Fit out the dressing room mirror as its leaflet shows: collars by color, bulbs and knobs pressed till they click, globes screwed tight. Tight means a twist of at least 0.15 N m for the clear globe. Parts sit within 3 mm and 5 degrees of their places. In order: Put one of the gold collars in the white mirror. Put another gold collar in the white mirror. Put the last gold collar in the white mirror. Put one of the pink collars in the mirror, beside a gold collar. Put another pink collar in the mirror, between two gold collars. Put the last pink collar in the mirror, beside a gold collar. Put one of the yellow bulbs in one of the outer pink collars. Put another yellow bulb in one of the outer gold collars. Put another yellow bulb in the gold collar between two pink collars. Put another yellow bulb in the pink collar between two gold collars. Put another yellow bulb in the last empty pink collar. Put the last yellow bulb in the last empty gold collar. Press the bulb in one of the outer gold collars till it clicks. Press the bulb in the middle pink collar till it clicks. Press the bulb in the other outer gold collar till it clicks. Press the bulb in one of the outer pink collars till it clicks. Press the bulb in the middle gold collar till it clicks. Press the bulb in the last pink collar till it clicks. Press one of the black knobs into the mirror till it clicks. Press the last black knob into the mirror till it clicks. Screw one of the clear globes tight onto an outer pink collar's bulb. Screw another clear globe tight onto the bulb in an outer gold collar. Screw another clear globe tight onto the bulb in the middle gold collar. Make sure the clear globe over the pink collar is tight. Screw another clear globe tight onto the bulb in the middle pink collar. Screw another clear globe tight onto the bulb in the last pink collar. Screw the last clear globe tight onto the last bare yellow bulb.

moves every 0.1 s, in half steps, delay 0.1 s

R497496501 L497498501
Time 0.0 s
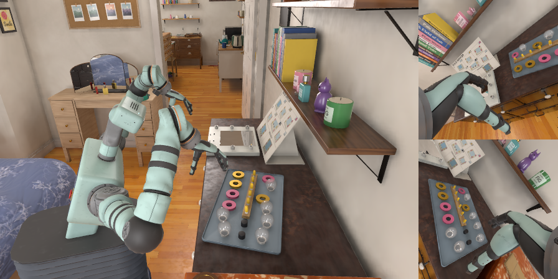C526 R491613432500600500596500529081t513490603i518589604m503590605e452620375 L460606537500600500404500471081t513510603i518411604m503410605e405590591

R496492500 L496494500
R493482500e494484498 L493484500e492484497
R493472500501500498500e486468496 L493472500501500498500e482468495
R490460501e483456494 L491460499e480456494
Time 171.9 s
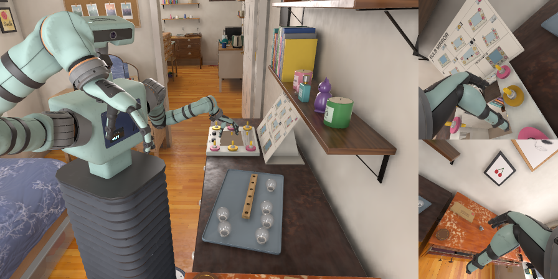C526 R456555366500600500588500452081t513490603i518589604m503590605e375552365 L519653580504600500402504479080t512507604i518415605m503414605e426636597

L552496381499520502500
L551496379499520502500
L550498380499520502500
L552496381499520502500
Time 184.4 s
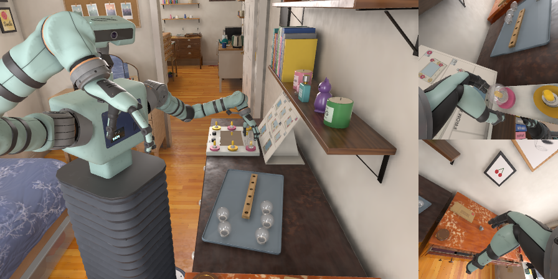C526 R457555366500600500588500452081t513490603i518589604m503590605e375552365 L544656580500600500434500575058t513495605i516422605m503426606e460628597

L459500486500484500500i501504501
L464500501500486500500i500504500m501505499
L471500512499486502500
L481500523499484502500m499509500
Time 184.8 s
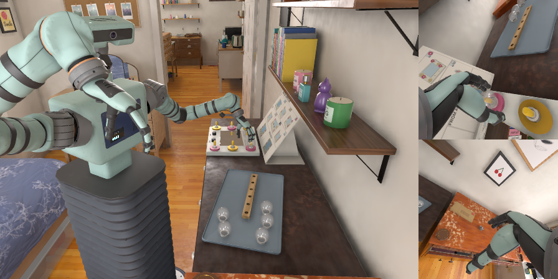C526 R456555366500600500588500452081t513490603i518589604m503590605e375552365 L536655576501600500426500567060t513495605i518425606m504420605e451630599

L491498532499482502500m498510500
L505500537500482500500m497508500
L516502534500482500500m498504500e508504495
L522500526502484501500m499498500e516504494
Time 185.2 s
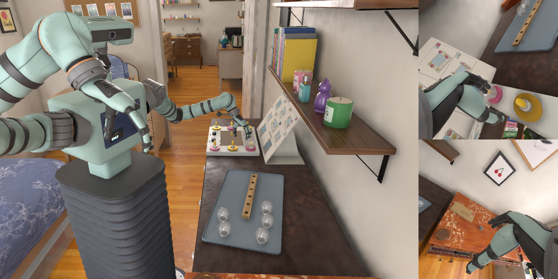C526 R456555366500600500588500452081t513490603i518589604m503590605e375552365 L534655582500600500418501557054t513495605i518426605m504430605e447630600

L524498518502484501500m500496500
L526500504500484500500
L526500493501484498500i500495500
L520500480501482498500i500493500
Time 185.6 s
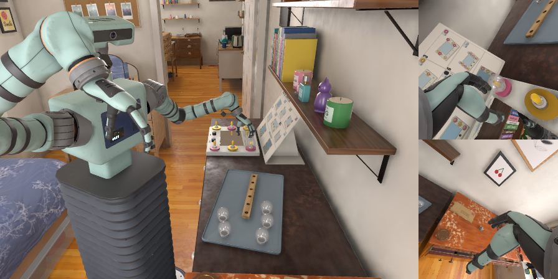C526 R456555366500600500588500452081t513490603i518589604m503590605e375552365 L539656586500600499412500547053t513495605i517432605m504428605e450631599

L513500468500484500500i501491500
L501502458500486500500i502493500
L495502456500484500500i502496500
L505506470500484500500i503499501
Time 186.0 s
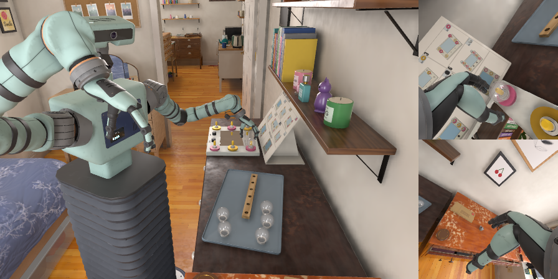C526 R456555366500600500588500452081t513490603i518589604m503590605e375552365 L543656580500600500406500535057t513495605i516423605m504427605e452633597

L517512487500486500500i501502501
L515516498500492500500i500504500
L509518501
L503510499
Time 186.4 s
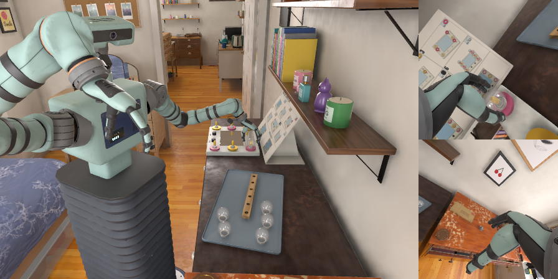C526 R456555366500600500588500452081t513490603i518589604m503590605e375552365 L545659576500600500403500525058t513495605i519423606m504427605e454635594

hold
L497496501
hold
hold
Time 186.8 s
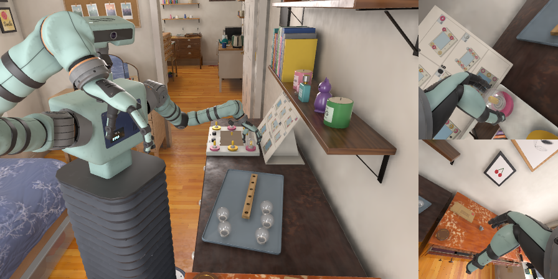C526 R456555366500600500588500452081t513490603i518589604m503590605e375552365 L546661576500600500403500525056t513495605i518426605m504427605e454635593

hold
Lt500495500i500506500m500505500
L499496502500502500500
Li500506500m500505500
L498496499t499496500i500505500m500505500
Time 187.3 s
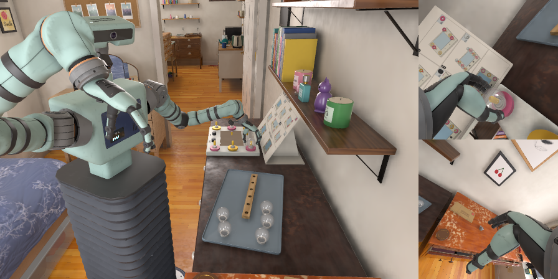C526 R456555366500600500588500452081t513490603i518589604m503590605e375552365 L546661576500600500403500526048t513491605i518431605m504431605e454635593

Lt499496500i500505500m500505500
Li499500500m500505500
L497498501t500500499i500501500m499500500
L497498501500504500500t501494500i500504500m500501500
L497498501500516500500t501487498i500509499m500503499e503500499
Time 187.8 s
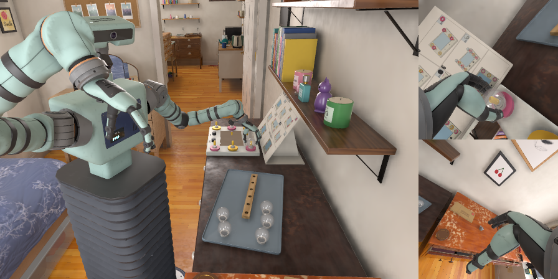C526 R456555366500600500588500452081t513490603i518589604m503590605e375552365 L546661576500600500403500526044t513490605i518432605m504434605e454635593

L497496501500530500500t501483498i500511499m500505499
L497496501500538500500
L499498502500538500500t500484497i499513498m500507498
L499496502500538500500m501507499
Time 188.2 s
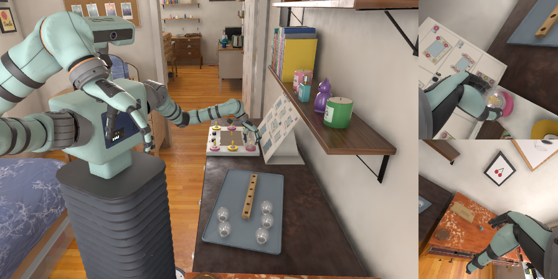C526 R456555366500600500588500452081t513490603i518589604m503590605e375552365 L546661576500600500411500545041t513487604i518434605m503434605e456634594

L497496501500538500500
L497496501500538500500
L497496501500538500500e525492494
L497496501500538500500
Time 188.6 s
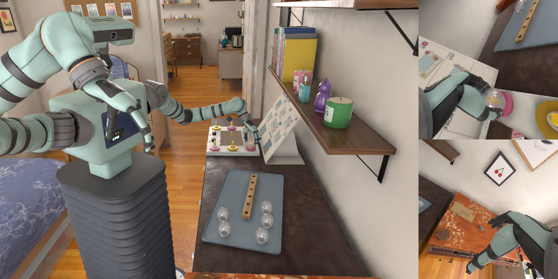C526 R456555366500600500588500452081t513490603i518589604m503590605e375552365 L546661576500600500425500566041t513487604i518434605m503435605e460630595

L497496501500538500500
L497496501500538500500
L497496501500538500500t497484497
L497496501500538500500
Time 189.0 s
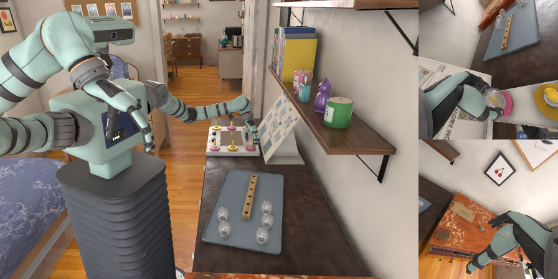C526 R456555366500600500588500452081t513490603i518589604m503590605e375552365 L546661576500600500450500587040t516487604i517434605m503435605e465628594

L496496500500538500500t493484497i501512498
L496496500500540500500
L497496501502540501500t490484497
L497496501502540501500
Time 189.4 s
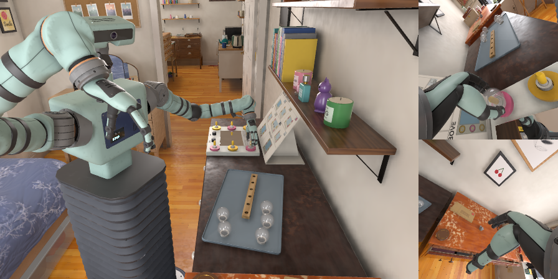C526 R456555366500600500588500452081t513490603i518589604m503590605e375552365 L546661576500600499477501597040t519487604i517434605m503435605e472624593

L496496502500538500500
L494496501500530500500
L494494498500492500500t491485497i501513498
hold
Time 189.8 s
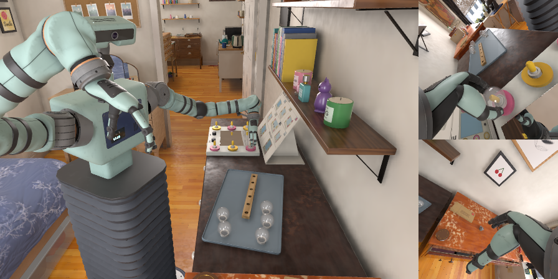C526 R457555366500600500588500452081t513490603i518589604m503590605e375552365 L547661576500600499502501600039t516487604i517433605m502436605e478620591

hold
hold
hold
L496496500500518500500
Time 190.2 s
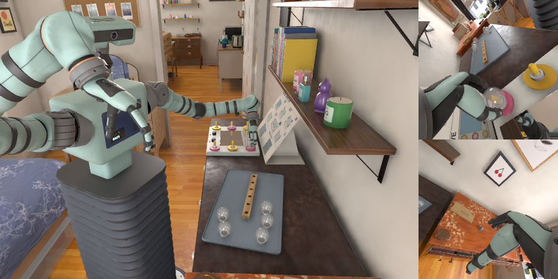C526 R456555366500600500588500452081t513490603i518589604m503590605e375552365 L547661576500600499493501600040t513487604i517433605m503436605e476621592

L494496498500534500500
L494496498500540500500
L496496500500496500500
hold
